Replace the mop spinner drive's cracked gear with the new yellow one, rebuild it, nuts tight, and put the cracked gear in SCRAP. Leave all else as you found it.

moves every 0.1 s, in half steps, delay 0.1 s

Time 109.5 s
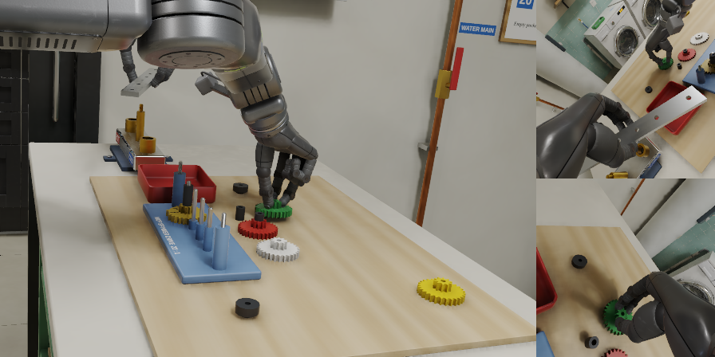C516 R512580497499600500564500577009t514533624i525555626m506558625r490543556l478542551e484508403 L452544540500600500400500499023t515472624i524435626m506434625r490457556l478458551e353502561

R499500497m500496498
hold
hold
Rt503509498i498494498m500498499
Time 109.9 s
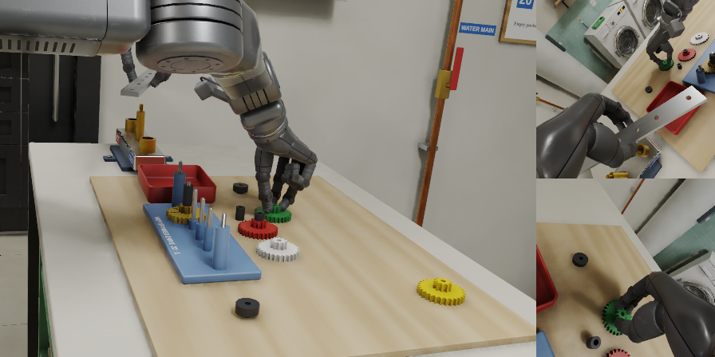C516 R512581497500600500564500577009t514532625i524555626m506558625r490543556l478542551e484509404 L452544540500600500400500499023t515472624i524435626m506434625r490457556l478458551e353502561

Rt501503499i499498499m500499499
Rt500499500i500501500m500501500
Rt500499500i500501500m500501500
Rt500499500i500502500m500502500
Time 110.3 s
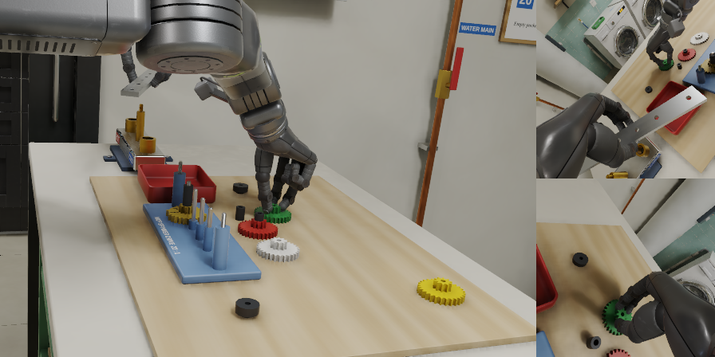C516 R512581497500600500564500577011t514531625i524555626m506558625r490543556l478542551e484509404 L452544540500600500400500499023t515472624i524435626m506434625r490457556l478458551e353502561

R499494497t500498500i500503500m500503500
R499478497t501495500i500507500m500506500r500499501l500499501e499482504
R497456497t501490500i499516499m500511500r500499502
R492428493t501487500i499518499m500514500r500498506l501498505
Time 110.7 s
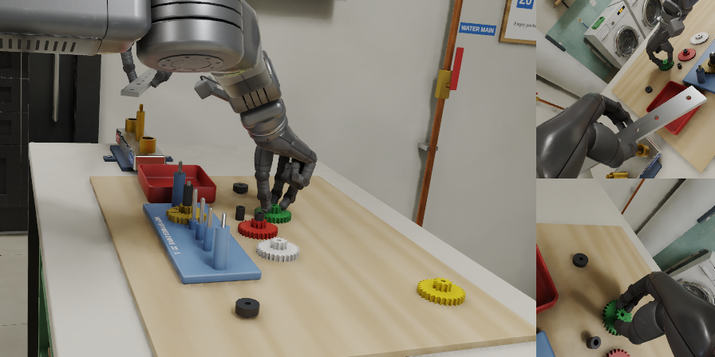C516 R512580497499600500564500577017t514528625i524559626m506562625r490543556l478542551e484507404 L452544540500600500400500499023t515472624i524435626m506434625r490457556l478458551e353502561

R482414485t500492499i500512499r500499504l500499504
R462416475t500497500r500498506l501499506
R440432460i500501500r500499505e500440460
R421458448l501499503e501448451
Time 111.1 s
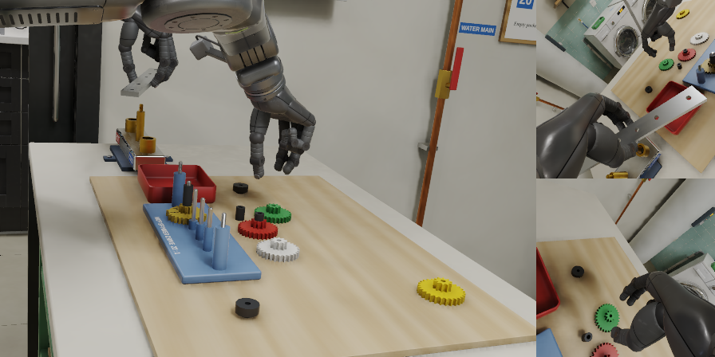C516 R508565495500600500564500577043t515517624i524575625m506575625r490541561l478540556e485498399 L452544540500600500400500499023t515472624i524435626m506434625r490457556l478458551e353502561

R410480440e501460453
R403498439r500500501l500500501e500472461
R409504442l500500501
R431512457
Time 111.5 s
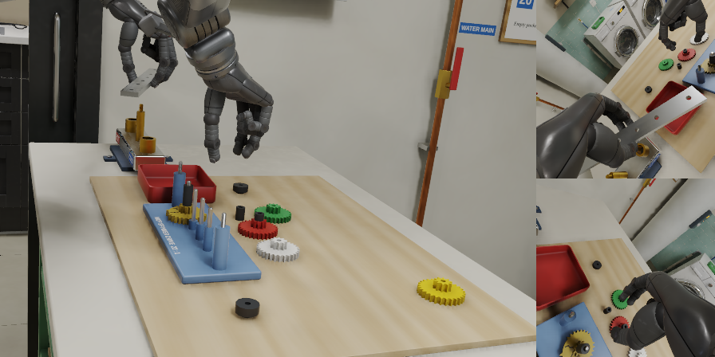C516 R491559484500600501564499577043t515518625i524576625m506576625r490540565l479539559e485489389 L452544540500600500400500499023t515472624i524435626m506434625r490457556l478458551e353502561

R458516471
R480514486
hold
hold
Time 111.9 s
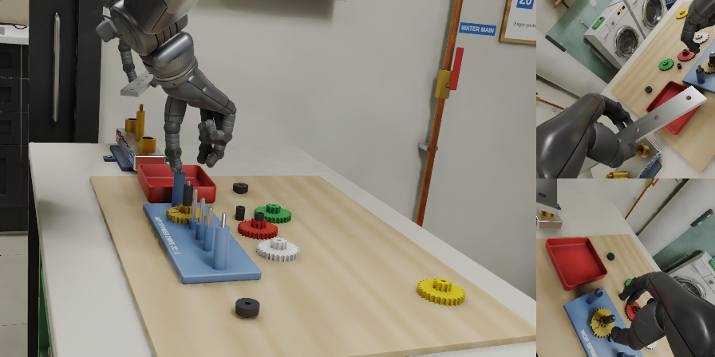C516 R481562478500600501564500577043t515518625i524576625m506576625r490540566l479539560e485489385 L452544540500600500400500499023t515472624i524435626m506434625r490457556l478458551e353502561

R499498497
hold
R497508497t500506500i500495500m500495500
R498528495
R498548495t500506500i500495500m500495500e505524508
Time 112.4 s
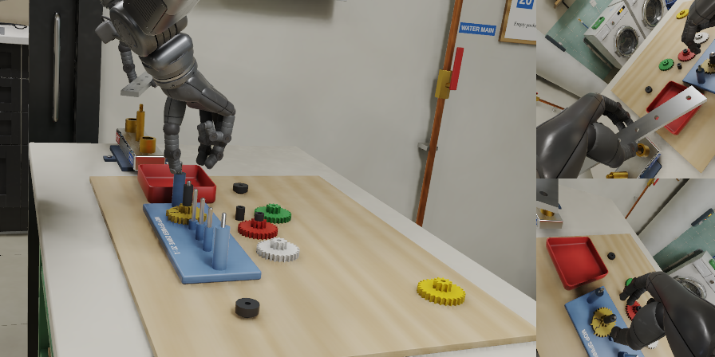C516 R480563478500600500564500577041t515519625i524575625m506575625r490540566l479539560e485489385 L452544540500600500400500499023t515472624i524435626m506434625r490457556l478458551e353502561

R500562496t500506500i500495500m500495500
R499560497t500506500i500495500m500495500
R497544497t500506500i500495500m500495500
R499524497t500506500i500495500m500495500
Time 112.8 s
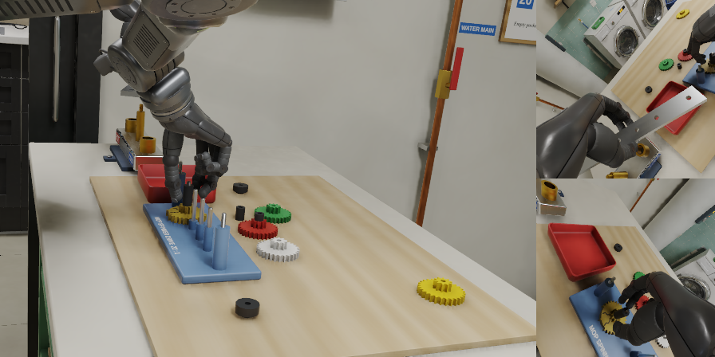C516 R480575477500600500564500577026t515527625i524568625m506568625r490540566l479539560e487496387 L452544540500600500400500499023t515472624i524435626m506434625r490457556l478458551e353502561

R499508497t500505500i500495500m500495500
Rt500506500i500495500m500495500
R499498497t500506500i500494500m500495500
Rt500502499i500494500m500498500
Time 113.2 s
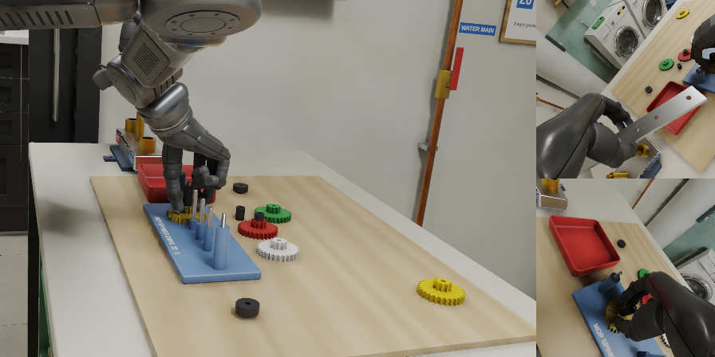C516 R480578477500600500564500577014t515533625i524562626m506562625r490540566l479539560e487499388 L452544540500600500400500499023t515472624i524435626m506434625r490457556l478458551e353502561

Rt500504498i500498499
Rt501509497i499498498m500497498r500500499l500500499
Rt501514496i499497498m500495498r500500497l501500497
Rt501511497m500496498
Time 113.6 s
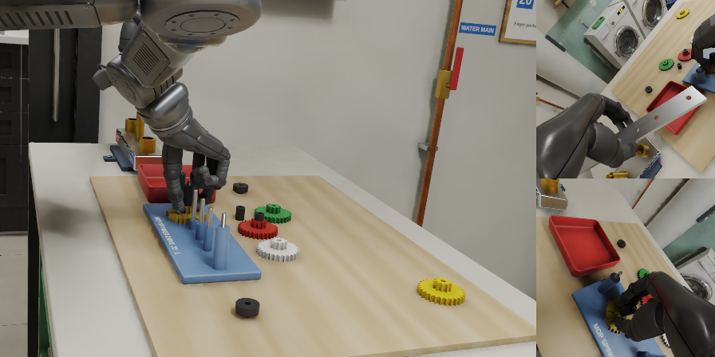C516 R480578477500600500564500577012t515534625i524560625m506561626r490540566l479539559e487499388 L452544540500600500400500499023t515472624i524435626m506434625r490457556l478458551e353502561

R501496498r500500497
R501484498r500500497l501500497
R501468498
R501448498i499495499m500496498r500500497e493462497
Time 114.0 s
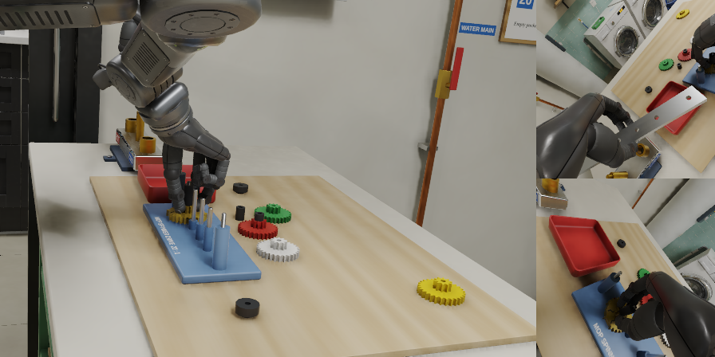C516 R480577477500600500564500577010t515535624i524560625m506560625r490540562l479539556e487498388 L452544540500600500400500499023t515472624i524435626m506434625r490457556l478458551e353502561

R499438497t501512496i499494498m500495498r500500497l500500498
R498432499l500500498
R504434500r500501498
R532440501l500501499
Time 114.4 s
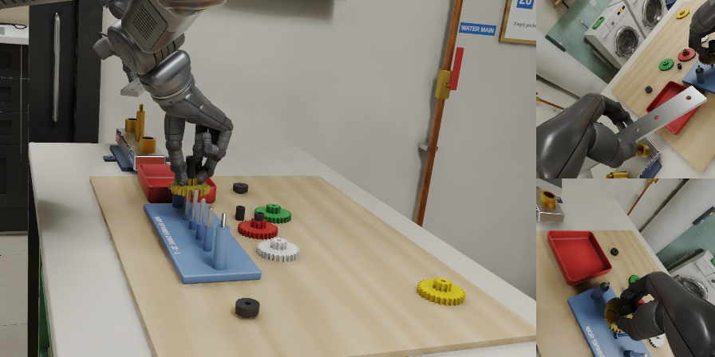C516 R480566477500600500564500577010t515535624i524560625m506560625r490540559l479539553e486491386 L452544540500600500400500499023t515472624i524435626m506434625r490457556l478458551e353502561

R561450504r499501499l500501499
R589468508e498492495
R603486511t502512497r500501499l500501499e501506503 Le498496499
R613496511e505518510
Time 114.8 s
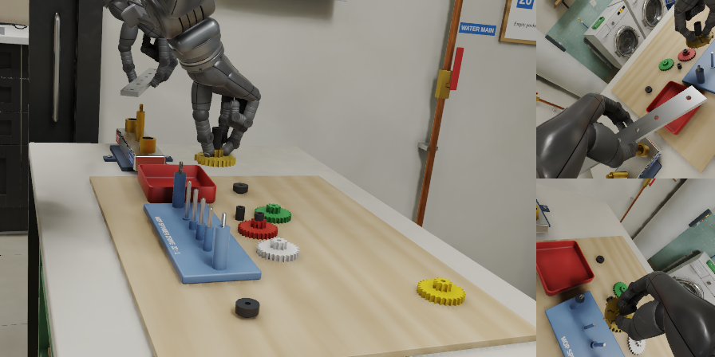C516 R491556479500600500564500577010t515535624i524560625m506560625r490541557l479540552e485486383 L452544540500600500400500499023t515472624i524435626m506434625r490457556l478458551e353502561

R613504511
R605522510t502512496r499501499l500501499
R591544509
R566566506
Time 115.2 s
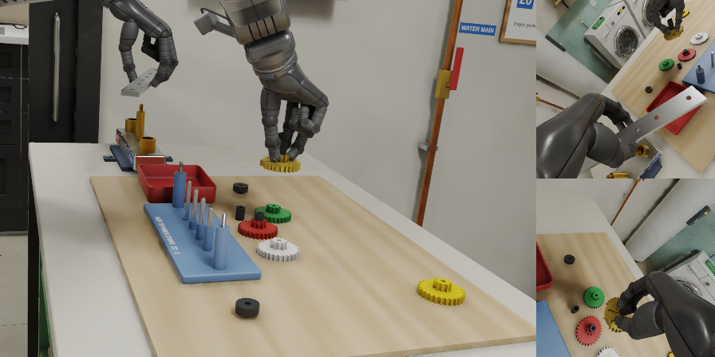C516 R514558481499600500564501577010t515536625i524560625m506560625r490542557l478541551e486492386 L452544540500600500400500499023t515472624i524435626m506434625r490457556l478458551e353501561

R540582502e505554527
R516582502e501544524
R504574500
R498550499
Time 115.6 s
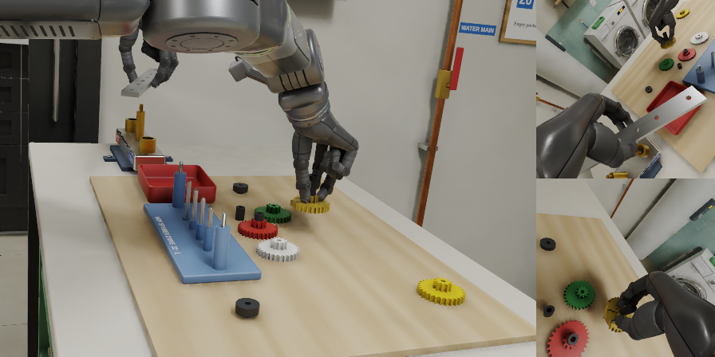C516 R525574483499600500564501577010t515536624i524560625m506560625r490542556l478542551e487503391 L452544540500600500400500499023t515472624i524435626m506434625r490457556l478458551e352501561

R498532495
R500512496
hold
R498498499
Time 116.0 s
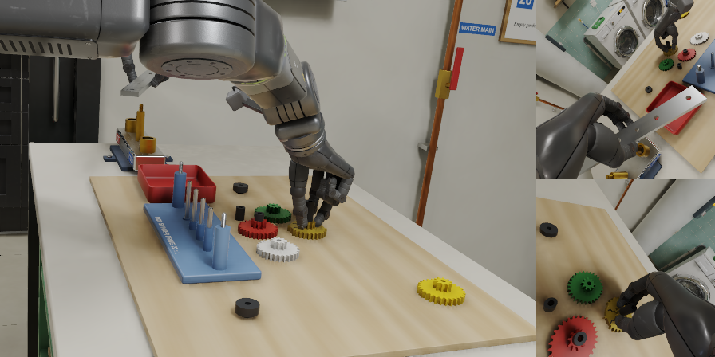C516 R525582483500600500564500577010t515536624i524560625m506560625r490542556l478542551e487508392 L452544540500600500400500499023t515472624i524435626m506434625r490457556l478458551e352501561

R498498499
hold
R499498497500498500500t501506498i499497499m500497499
Rt500499500i500499500m500499500
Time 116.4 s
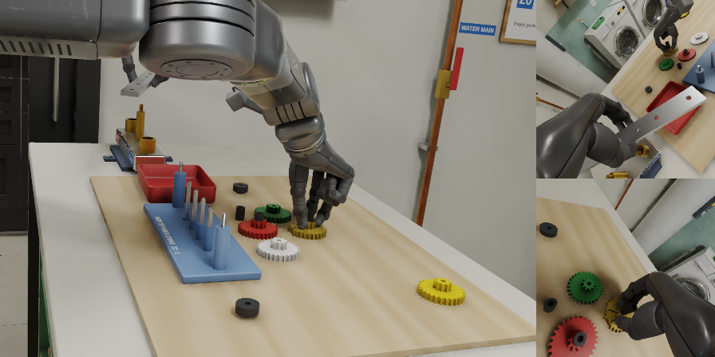C516 R525582483500600500564500577010t515536624i524560625m506561625r490542556l478542551e487508392 L452544540500600500400500499023t515472624i524435626m506434625r490457556l478458551e353501561

Ri500501500m500501500
Rt500499500i500502500m500502500
Rt500498500i500503500m500503500
Rt500497500i500503500m500503500
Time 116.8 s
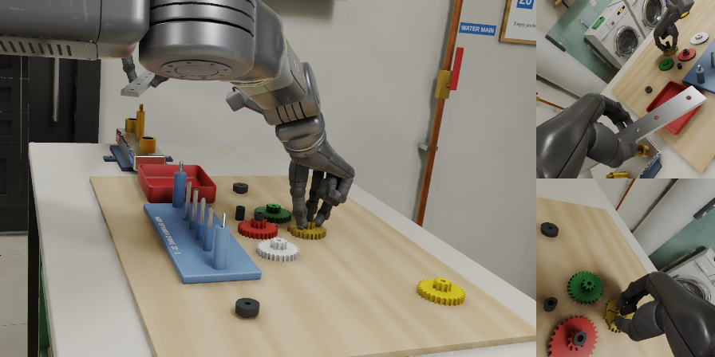C516 R525582483500600500563500578013t515534625i524562625m506562625r490542556l478542551e487508392 L452544540500600500400500499023t515472624i524435626m506434625r490457556l478458551e353501561

R499488497t500489500i500508500m500508500r500500503l500499503
R499472497t500482499i500513500m500513500r500499504
R502450494t500486500i499510500m500510500r500498508l501498506
R507434488t500493500l501499503
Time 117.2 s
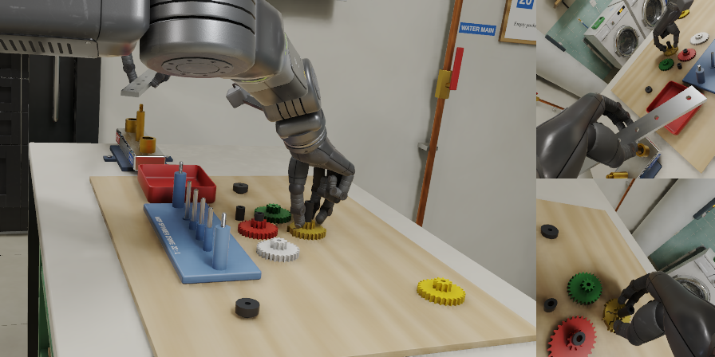C516 R525579483500600500563500578031t515524625i524570625m506570625r490542558l478541553e487507392 L452544540500600500400500499023t515472624i524435626m506434625r490457556l478458551e353501561

R521436472t500499500l500500503e501468475
R543458448t500501500r500500502l500500502e504484463
R564482428r500500502e504500455
R569494419
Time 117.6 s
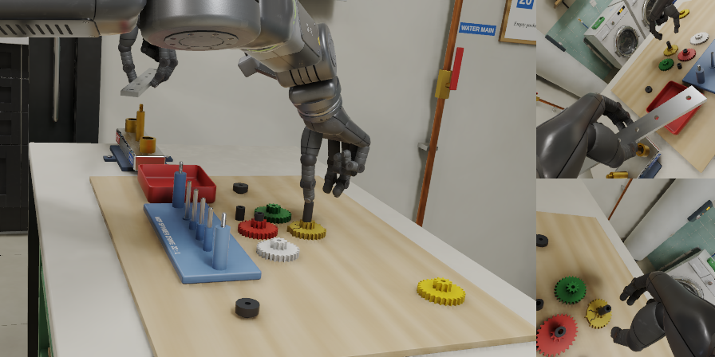C516 R529568478500600500563500578043t515518624i523575625m506575625r490540564l478540557e488502386 L452544540500600500400500499023t515472624i524435626m506434625r490457556l478458551e353501561

R572496418l501500501
R569498419
R569498419
R569498419l500499501
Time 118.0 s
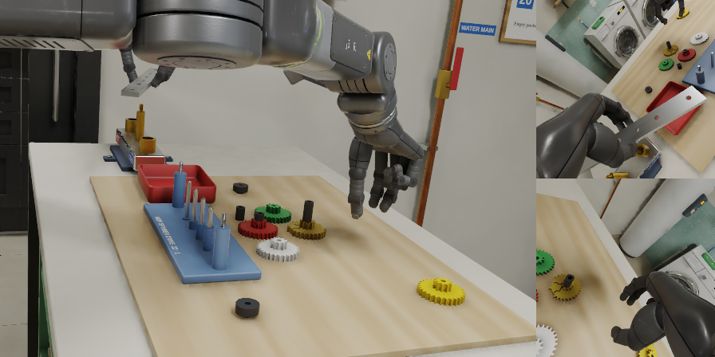C516 R544568461500600500563500578042t515518624i523575625m506575625r490540566l479540558e488505377 L452544540500600500400500499023t515472624i524435626m506434625r490457556l478458551e352501561

R568498423e499516485
R568500423
R555502435
R537506454
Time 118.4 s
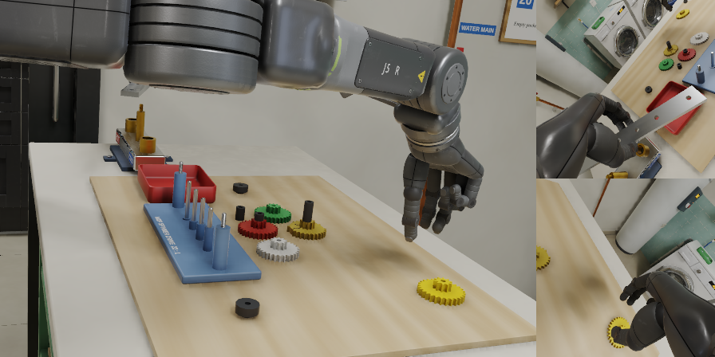C516 R559568445499600500563500578042t515518624i523575625m506575625r490540566l478539559e489510373 L452544540500600500400500499023t515472624i524435626m506434625r490457556l478458551e352502561

R521506474
hold
hold
hold
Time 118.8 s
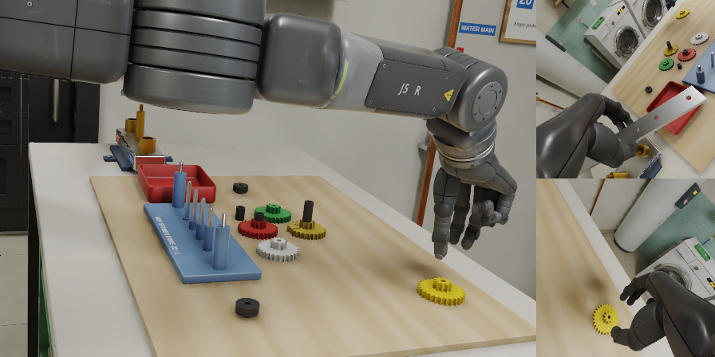C516 R564569439499600500563500578042t515518624i523575625m506575625r490540566l478539559e489512373 L452544540500600500400500499023t515472624i524435626m506434625r490457556l478458551e352502561

hold
R498514499t500503500i500497500m500497500
R498530499t500505500i500495500m500495500
R498546499500502500500t500505500i500495500m500495500
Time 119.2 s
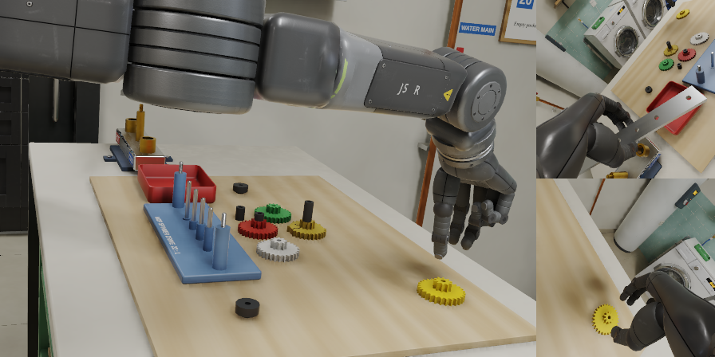C516 R564570439500600500563500578042t515518624i523575625m506575625r490540566l478539559e489513374 L452544540500600500400500499023t515472624i524435626m506434625r490457556l478458551e352502561

R501550498t500505500i500495500m500495500
R499542497t500504500i500495500m500495500
R499528497t500504500i500495500m500495500
R498512499t500504500i500495500m500495500
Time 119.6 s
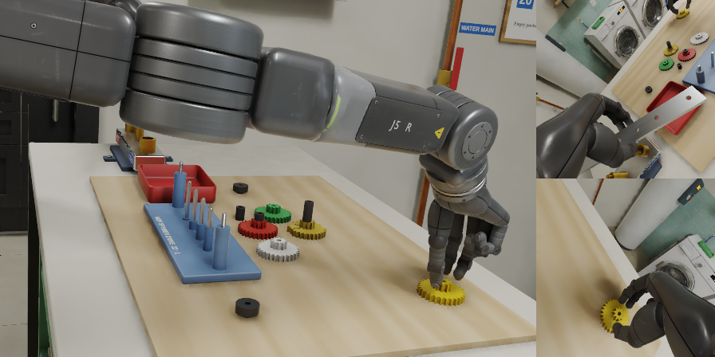C516 R565580439499600500564500577029t515524624i523568625m506568626r490540566l478539559e488518375 L452544540500600500400500499023t515472624i524435626m506434625r490457556l478458551e352502561

Rt500504500i500495500m500495500
Rt500505500i500495500m500495500
Rt500505500i500494500m500495500
Rt500505500i500494500m500494500
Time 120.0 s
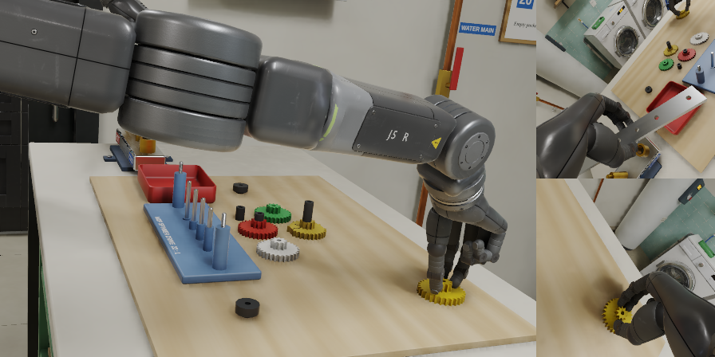C516 R564582440500600500564500577018t515529625i523562626m506562626r490540566l478539559e488519376 L452544540500600500400500499023t515472624i524435626m506434625r490457556l478458551e352502561

Rt500505500i500499500m500494500
Rt500502499i500498499m500499499
Rt501508497i499495498m500498498r500500499l501500499
Rt501514495i499492497m500495496r500500497l501500497
Rt501514496m500494497
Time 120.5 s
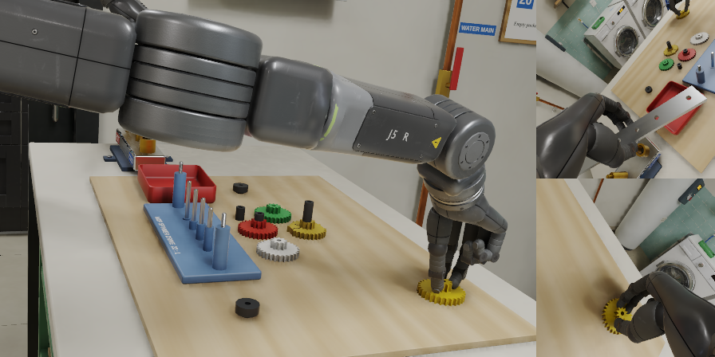C516 R564582440500600500564500577013t515531624i524559626m506559625r490540566l479539559e488519376 L452544540500600500400500499023t515472624i524435626m506434625r490457556l478458551e352502561

R499496497m500494497r500500497
R499480497t502514496i498492498r500500497l501501497
R499458497e502472494
R496434499r500500497e502458488
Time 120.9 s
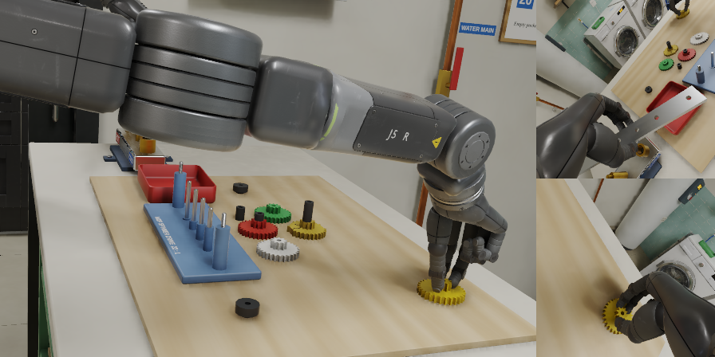C516 R564581439499600500564500577011t515533624i524559625m507558625r490540562l479539556e488519376 L452544540500600500400500499023t515472624i524435626m506434625r490457556l478458551e352502561

R491422501r500501497l500500498e501454485
R478418507
R463422514
R439440526i499491497r500501498l500501498
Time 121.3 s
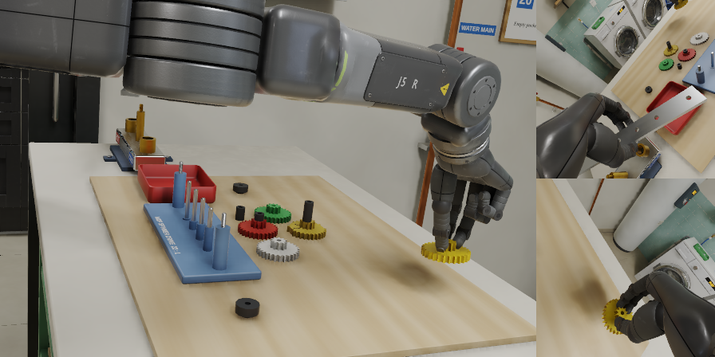C516 R563566440500600500564500577011t515533624i524559626m507558625r490540559l479540553e488510372 L452544540500600500400500499023t515472624i524435626m506434625r490457556l478458551e352501561

R419462533t501515495i498490496m499494498
R403480540r500501498e494460472
R401492541500500500500r500501499l500501499e493464480
R397498544i499491497e495466492
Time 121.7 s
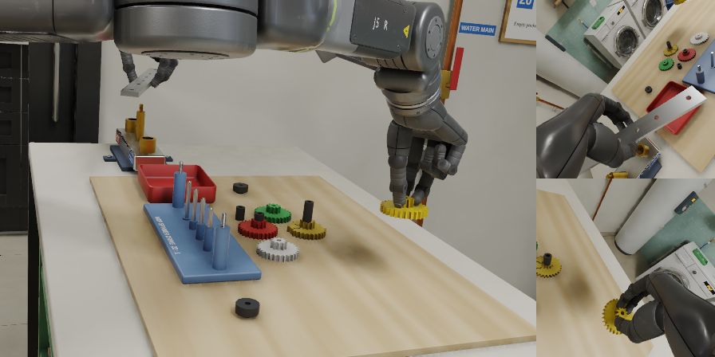C516 R548558447500600500564500577010t515533624i524558626m506557625r490541557l478541551e487501365 L452544540500600500400500499023t515472624i524435626m506434625r490457556l478458551e352502561

R400498543
R400498543r499501499
R398498542
R398498542
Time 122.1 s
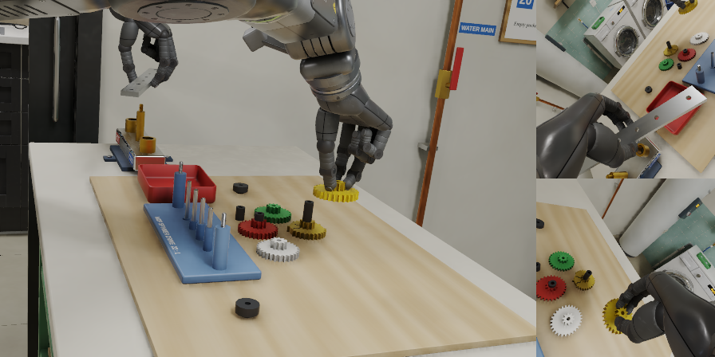C516 R527558456500600500564500577009t516533624i525558625m506558625r490542556l478542551e486495364 L452544540500600500400500499023t515472624i524435626m506434625r490457556l478458551e352501561

R400498543e499480530
R400498543e498476538
R400498543
R401500541
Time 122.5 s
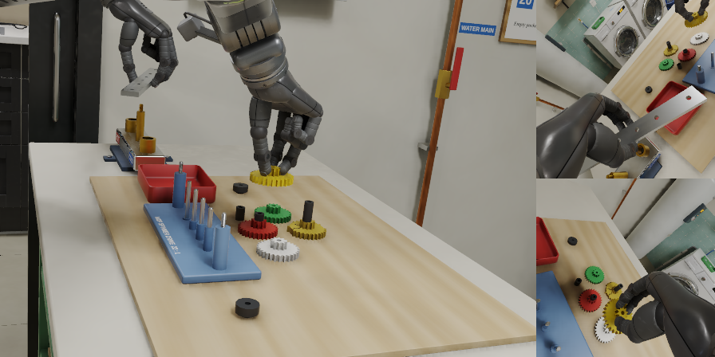C516 R506558466500600500564500577009t516533624i525558625m506558625r489543556l478542551e486490370 L452544540500600500400500499023t515472624i524435626m506434625r490457556l478458551e353501561

R407498537
R417504533
R429510529
R452520520e498502538
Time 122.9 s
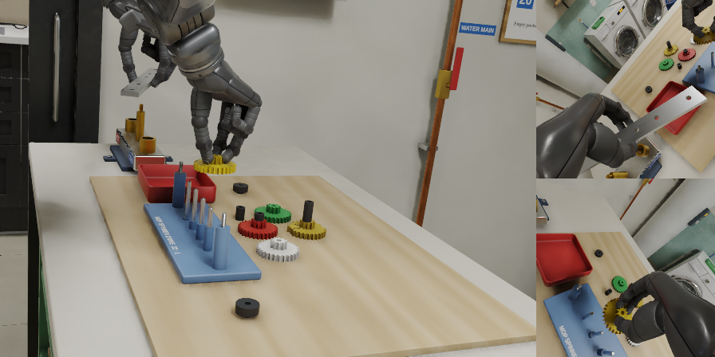C516 R487558475500600500564500577009t516533624i525558625m506558625r489543556l478542551e486489380 L452544540500600500400500499023t515472624i524435626m506434625r490457556l478458551e353501561

R475524510
R491518501
hold
hold
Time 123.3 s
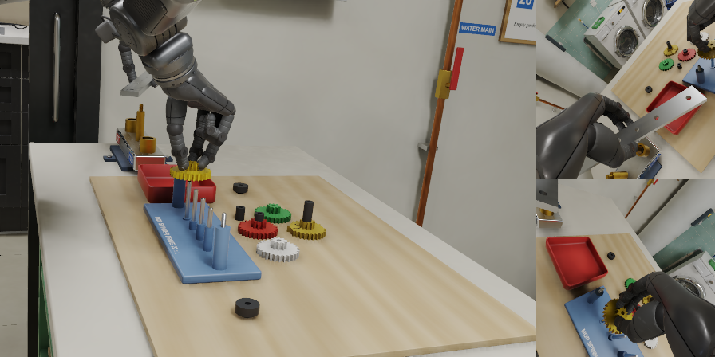C516 R480563478500600500564500577009t516533624i525558625m506558625r489543556l478542551e486490385 L452544540500600500400500499023t515472624i524435626m506434625r490457556l478458551e353501561

R499496497
hold
hold
R500500496506500502500
R498502493509500504500
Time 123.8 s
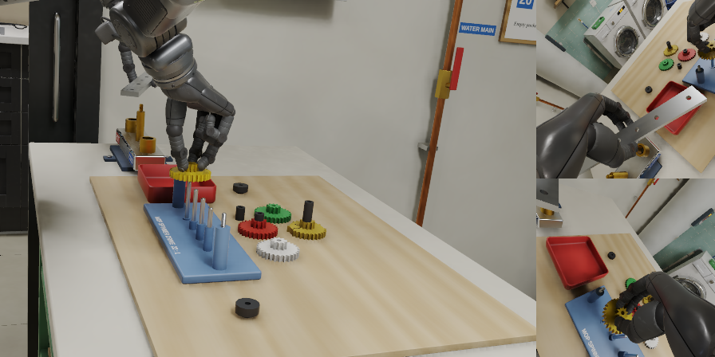C516 R480563478500600500564500577009t516533624i525558625m506558625r489543556l478542551e486490385 L452544540500600500400500499023t515472624i524435626m506434625r490457556l478458551e353501561

R498506493
R499506497
R498510499
R500510500i497491497
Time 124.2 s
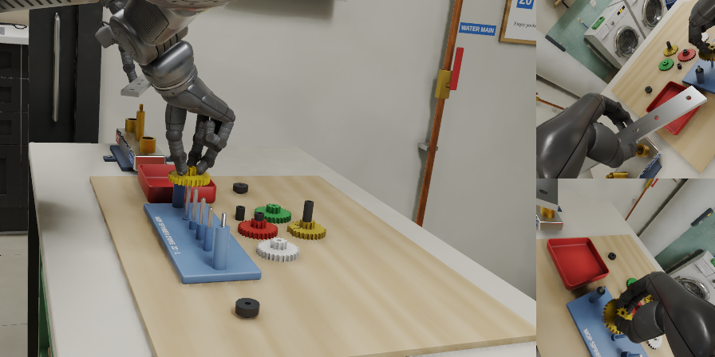C516 R480564477498600504564498577009t516533624i525558625m506558625r489543556l478542551e487493383 L452544540500600500400500499023t515472624i524435626m506434625r490457556l478458551e353501561

hold
hold
hold
R500514496
